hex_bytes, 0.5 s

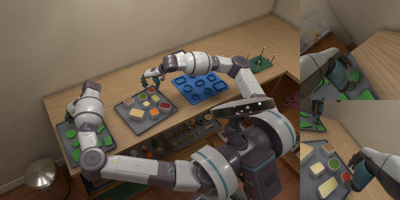R -8 1165 1111, 0 100 0, -89 0 46, 51, tips 21 23 153, 34 94 154, 10 94 154. L -443 1197 894, 0 100 0, 92 0 40, 56, tips 21 -20 153, 34 -96 155, 9 -96 154. Base. Camera 1248, -1 76 65, 100 1 0

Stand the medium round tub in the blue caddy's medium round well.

80B7F38C98027E47E392780080080080080080080080080080A81A8B6800800800869800800800800800800800800800800800800
